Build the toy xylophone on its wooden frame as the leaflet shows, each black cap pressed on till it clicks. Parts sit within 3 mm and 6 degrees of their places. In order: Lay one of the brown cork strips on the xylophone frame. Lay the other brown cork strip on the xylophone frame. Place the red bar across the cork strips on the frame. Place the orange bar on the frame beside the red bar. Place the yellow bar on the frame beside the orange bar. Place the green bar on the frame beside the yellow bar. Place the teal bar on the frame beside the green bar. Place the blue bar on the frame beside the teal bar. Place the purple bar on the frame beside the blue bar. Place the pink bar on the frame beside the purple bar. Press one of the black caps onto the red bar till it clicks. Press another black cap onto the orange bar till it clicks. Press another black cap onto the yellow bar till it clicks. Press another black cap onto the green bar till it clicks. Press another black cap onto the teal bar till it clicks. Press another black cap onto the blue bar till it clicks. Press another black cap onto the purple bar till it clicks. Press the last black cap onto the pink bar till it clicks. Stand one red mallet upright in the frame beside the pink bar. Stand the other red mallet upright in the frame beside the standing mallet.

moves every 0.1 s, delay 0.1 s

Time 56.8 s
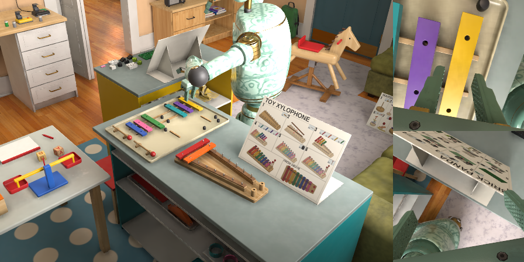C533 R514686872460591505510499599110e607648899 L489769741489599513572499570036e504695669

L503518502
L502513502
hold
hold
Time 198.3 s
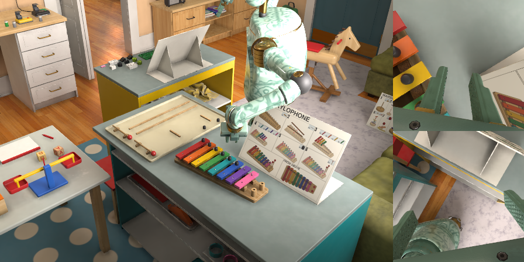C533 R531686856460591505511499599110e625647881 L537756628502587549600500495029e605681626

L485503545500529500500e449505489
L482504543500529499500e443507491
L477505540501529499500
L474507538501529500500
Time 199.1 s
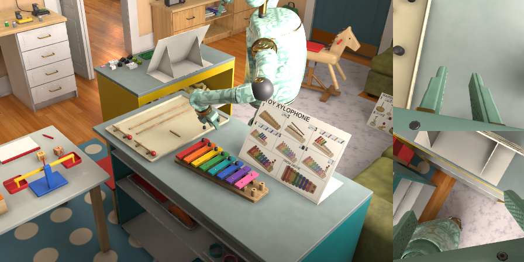C533 R531686856460591505511499599110e625648881 L521761663539586532563500422029e568686623

L506504555500503501500
L514506556
L516505555
L516506552
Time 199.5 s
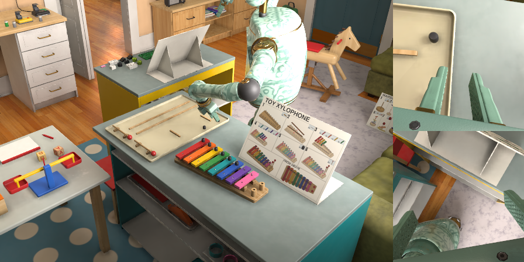C533 R531686856460592505511499599110e625647881 L523763685541587529558500419029e555689626

L514508543
L511509531
L507507517
hold
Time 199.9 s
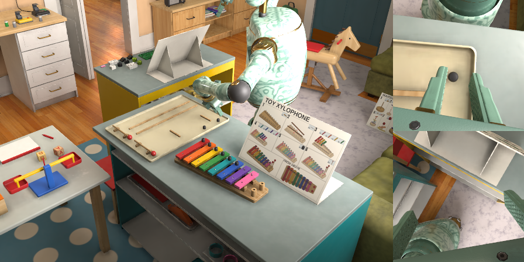C533 R531686856460591505511499599110e625647881 L528766701540587529559500419029e546693631

L502501502
hold
L501501502
L501506502
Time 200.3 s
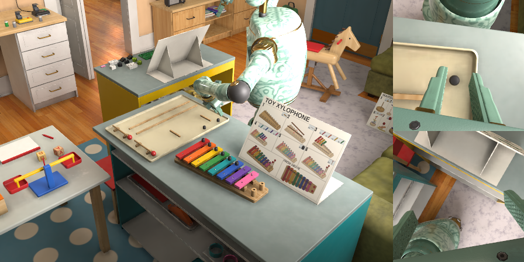C533 R531686856460591505511499599110e625647881 L528766701540587530559500419029e545694631

L501512502
L501517501500500499500
L500520501
L501519501
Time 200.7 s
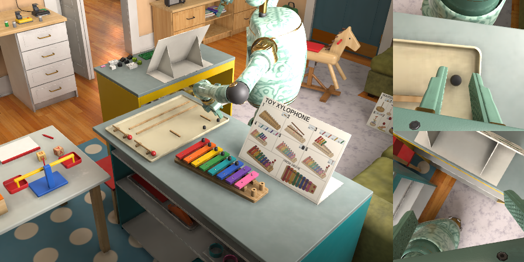C533 R531686856460591505511499599110e625647881 L528771701541586530559500419029e544695632

L501514502e498501501
L502508502
hold
hold
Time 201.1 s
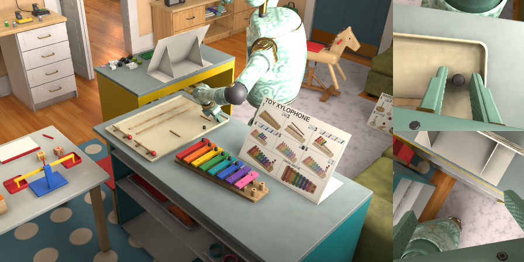C533 R531686856460591505511499599110e625647881 L528776701541586530559500419029e543697633

L501500501499500500471
hold
hold
L502501502
L502500502
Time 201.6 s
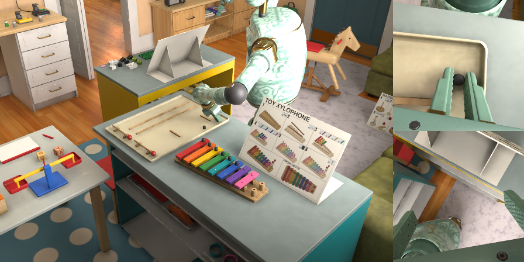C533 R531686856460591505511499599110e625647881 L528776701541586530559500419015e542697633

L502491502
L501479501
L495477487
L487481470
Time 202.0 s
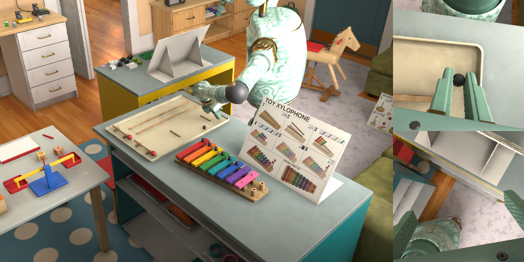C533 R531686856460591505511499599110e625647881 L528771701541586530559500419015e544695632

L481489458500496499500
L479497454500490500500
L482500453500485500500
L487500454499483500500
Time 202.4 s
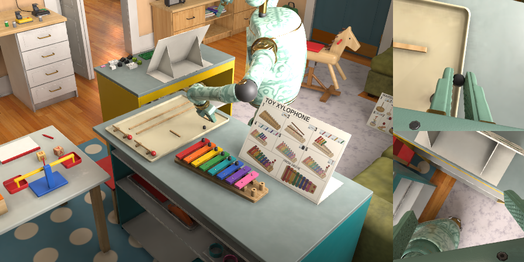C533 R531686856460591505511499599110e625647881 L519767683538586534567500426015e552690627

L495499455499482500500
L504498455499481500500
L513495457499481500500
L521494460500481500500
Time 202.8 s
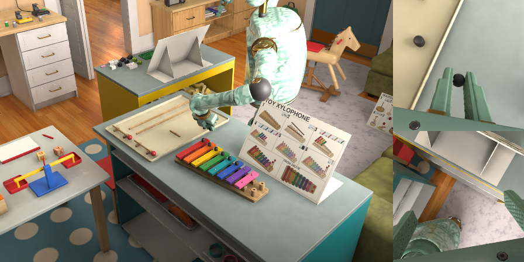C533 R531686856460591505511499599110e625648881 L517766663527586543584500446015e566687623

L526493463500481500500
L528492464500481500500e534494499
L527491463500481500500e531494502
L526491462500481500500e524494503
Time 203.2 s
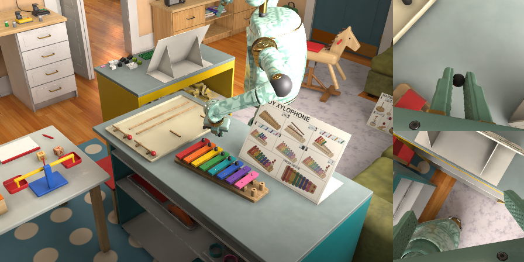C533 R531686856460591505511499599110e625647881 L526763648516586548595500469015e585681622

L524492460500481499500e517496503
L521491459500481499500e511500502
L520491459500481499500
L519491458500481500500
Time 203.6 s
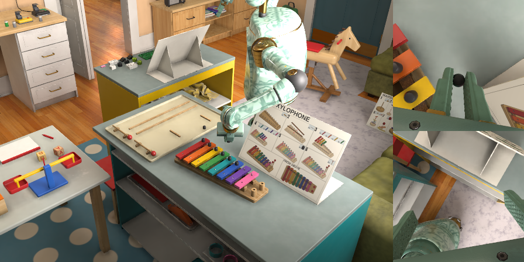C533 R531686856460591505511499599110e625647881 L536758628500586551600500500015e600678624

L517491457500481500500
L516491457500481500500
L515491458500481500500
L516492458499481500500e483512493
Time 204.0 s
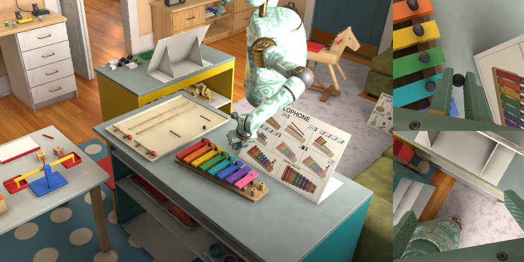C533 R531686856460591505511499599110e625647881 L542754609486586549596500528015e606676626

L517495457500483499500
L517499457500486500500
L514506467500491500500
L510511480
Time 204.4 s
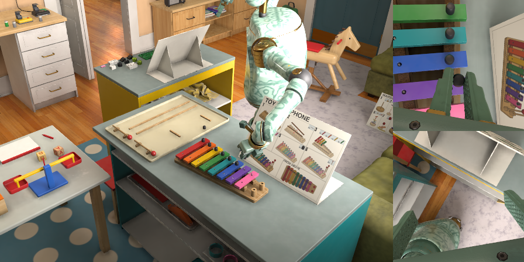C533 R531686856460591505511499599110e625647881 L548753589475586545587500549015e605678626

L506510493500499499500
hold
hold
hold
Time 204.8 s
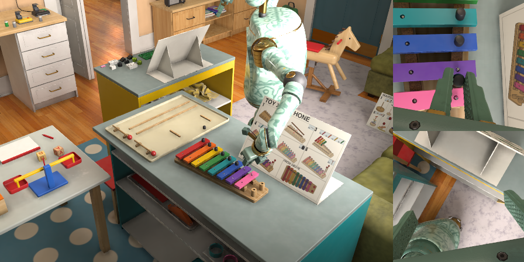C533 R531686856460591505511499599110e625647881 L550755584475586544586499550015e600680624

L501504511
L499507513
L498510515500500500500
L498511514
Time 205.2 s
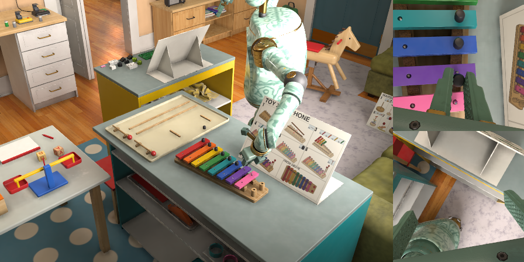C533 R531686856460591505511499599110e625647881 L549757586475586544587499550015e600680624

L500510512
L501509510
L502508508
L502507507
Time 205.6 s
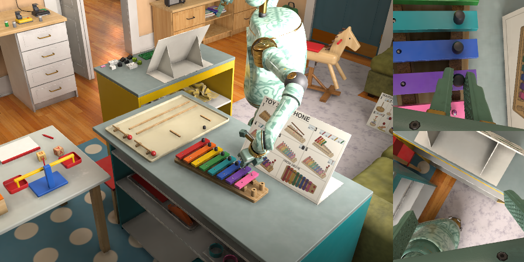C533 R531686856460591505511499599110e625647881 L548761588475587543587500550015e601681624

L503508507
L503509507
L503509507
L503507508
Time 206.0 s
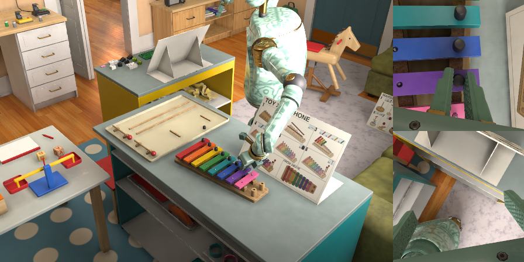C533 R531686856460591505511499599110e625647881 L548764588475587543587500550015e600682624

L503507508
hold
L503504508
L503500508
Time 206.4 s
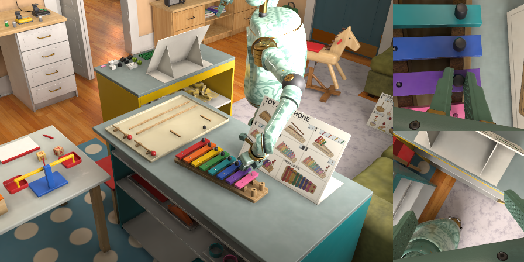C533 R531686856460591505511499599110e625647881 L548765588475587543587500550015e599683624

hold
hold
hold
hold
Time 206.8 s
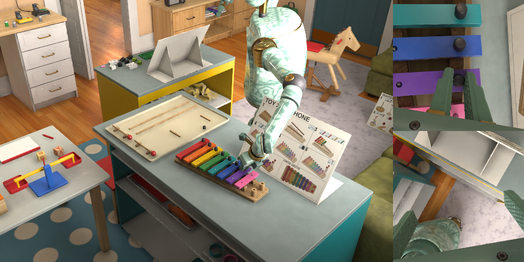C533 R531686856460591505511499599110e625647881 L548765588475587543587500550015e599682624

L503499508501500499511
hold
hold
hold
L503499507
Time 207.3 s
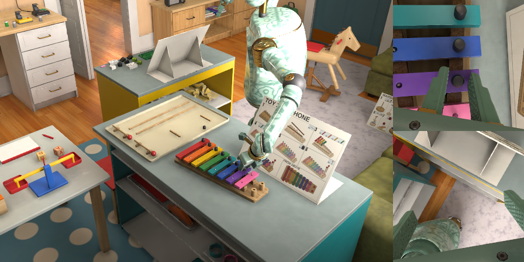C533 R531686856460591505511499599110e625647881 L548764588476587543587500550026e599682624

L502491507
L501481510
L495480524500503500500
L488484539500507500500e496500499
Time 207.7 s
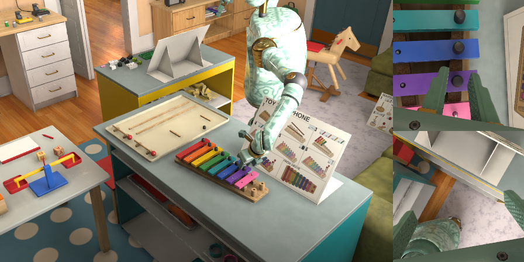C533 R531686856460591505511499599110e625647881 L547761588476587543587500550026e601680625

L484491547501511500500e491504497
L483496548501515500500
L483499548501518500500
L484501548501518500503
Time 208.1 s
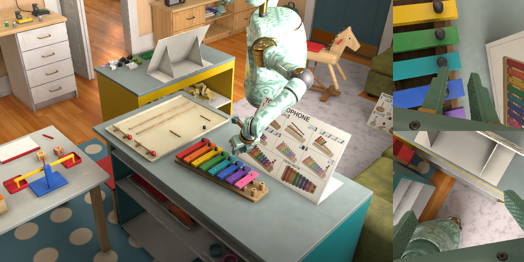C533 R531686856460591505511499599110e625647881 L541755605483587545593500536026e606677626

L484502548501518501500
L484502548501518500500
L484502547500518500500e467510491
L483502547500518500500e464512491
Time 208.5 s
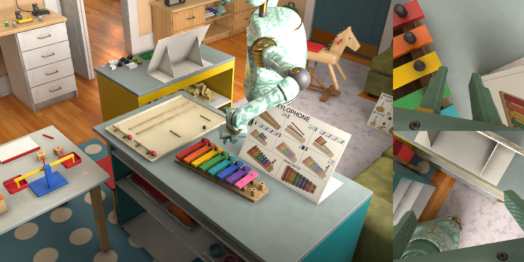C533 R531686856460591505511499599110e625647881 L534756625495587549599500510029e602676625

L483501547501518500500e462510492
L484501547501518500500e459509493
L484502547500518500500e456511494
L484502546500518500500e454514495
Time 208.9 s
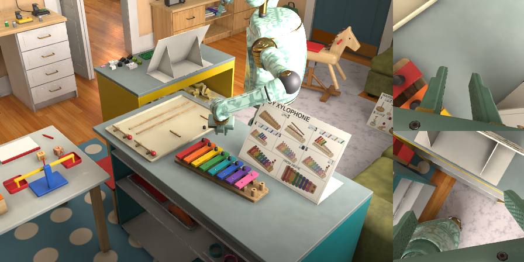C533 R531686856460591505511499599110e625648881 L526757644508587549599500483029e592679623

L484502546501518500500
L484502546501518500500
L483504545500518500500
L484506545500517500500
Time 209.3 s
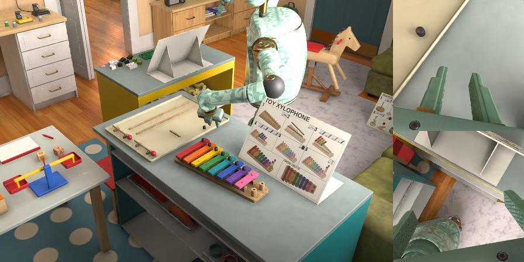C533 R531686856460591505511499599110e625647881 L519758662521587545591500458029e576683622

L485510545500515500500
L485514541500512501500
L489517529500506501500
L495517517500502500500
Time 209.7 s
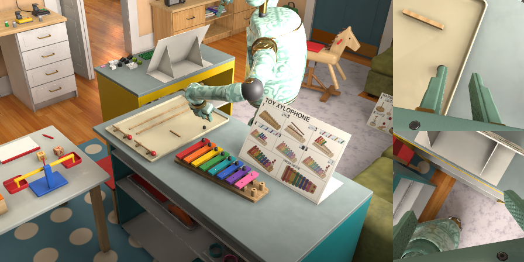C533 R531686856460591505511499599110e625647881 L512762680531587539579500439029e556689626

L499511508
hold
L502501501500500501500
hold
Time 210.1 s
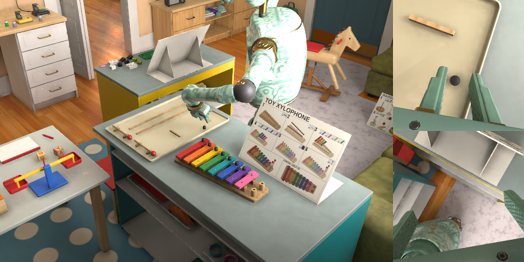C533 R531686856460591505511499599110e625647881 L510766685532586539578500437029e551691628

hold
L501506501
L501513501
L501518501500500499500
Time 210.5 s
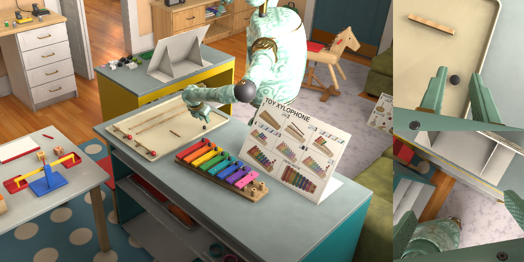C533 R531686856460591505511499599110e625647881 L510767684531587539578501437029e551691628

L501519501
L501517502
L501512502
L502507501
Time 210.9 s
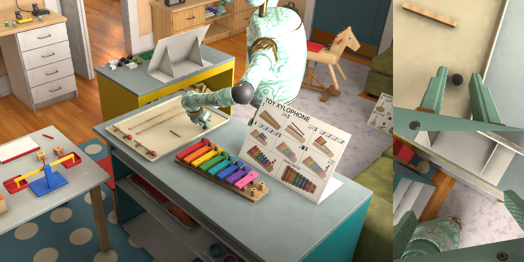C533 R531686856460591505511499599110e625647881 L510775684532586539578500437029e549694629

hold
hold
L501500502500500500471
hold
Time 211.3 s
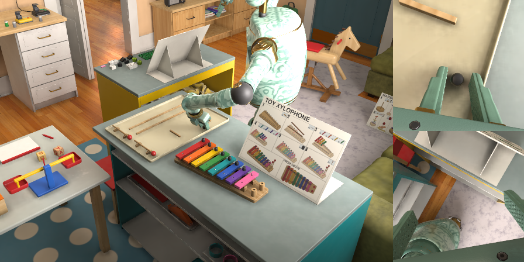C533 R531686856460591505511499599110e625647881 L510776684532586539578500437029e549695629

L502500502
hold
L502498502
L502489502
L502477500499499500500
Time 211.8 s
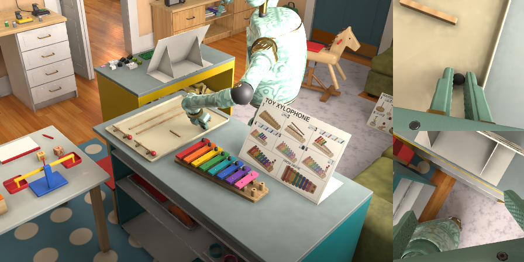C533 R531686856460591505511499599110e625647881 L510776684532586540578500437015e549695629

L506467492499497500500
L511463484500495499500
L516469473500490499500
L520479465500485499500
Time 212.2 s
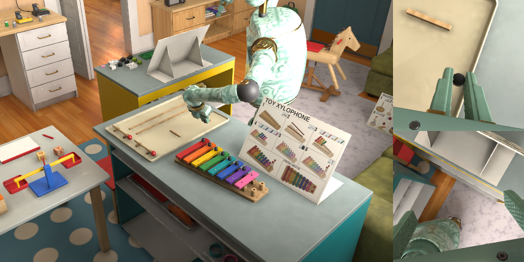C533 R531686856460592505511499599110e625647881 L511765682530587540580500440015e556689626

L521488461500483500500
L521493460500482500500
L520496460500482499500e535493497
L521498460500482499500
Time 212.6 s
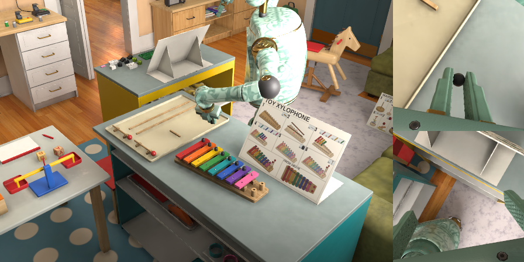C533 R531686856460591505511499599110e625647881 L519757664519586546592500461015e576682622

L520499460500482500500
L521499460500482500500
L521498460500482500500
L520498460499482500500
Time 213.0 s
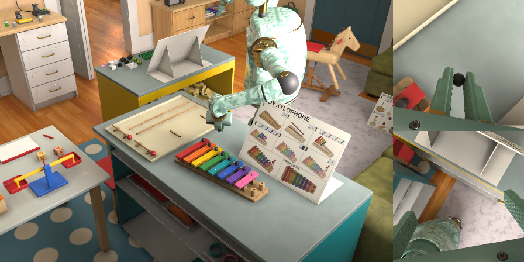C533 R531686856460591505511499599110e625647881 L527756646507586550599500487015e593679623

L520499459499482500500e510502502
L521499460500482499500
L520498460500482500500
L520499459500481500500
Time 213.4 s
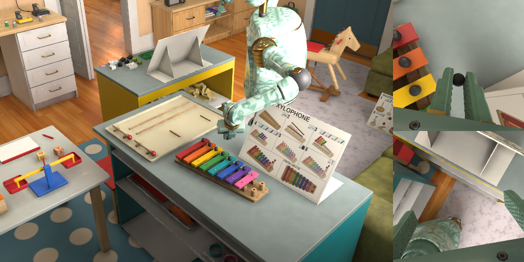C533 R531686856460591505511499599110e625647881 L534755629493586550599500513015e605677626

L521499459500482500500
L521499460500482500500e491509496
L521498460500482500500e489511495
L520498460500481500500e485511493
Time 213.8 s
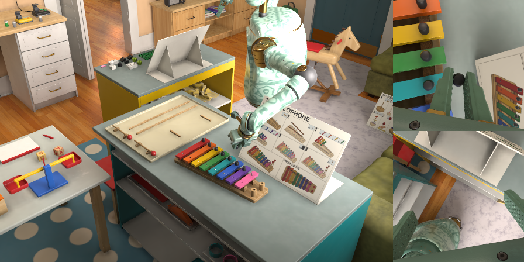C533 R531686856460591505511499599110e625647881 L542754610480586547592500539015e611676628

L521499460500481499500e481511492
L521500461500482500500
L521501461500485500500
L521503463500489500500
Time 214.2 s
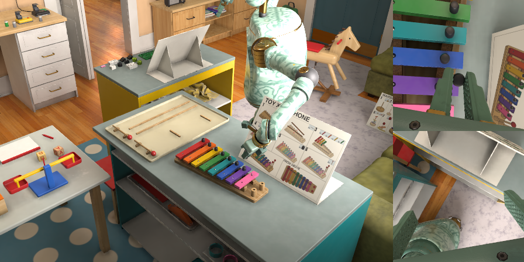C533 R531686856460591505511499599110e625647881 L551754592468586540578499563015e612678628

L518506472500493499500
L513506484
L507504496
L503502505500500500500
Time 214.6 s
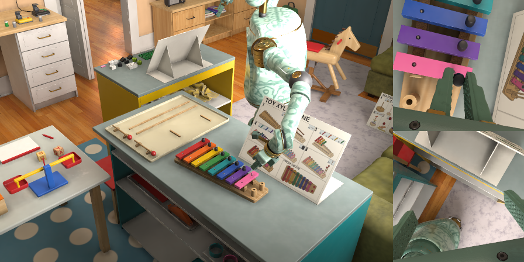C533 R531686856460591505511499599110e625647881 L557755577464586536570499571015e605681626

hold
hold
hold
hold
L499505511
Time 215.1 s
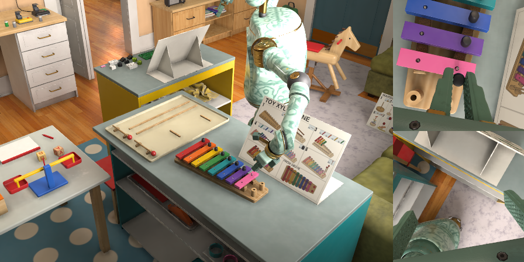C533 R531686856460591505511499599110e625647881 L558755576465586536571500571015e604681625

L497508513
L496511514
L496512514500499499500
L498511513
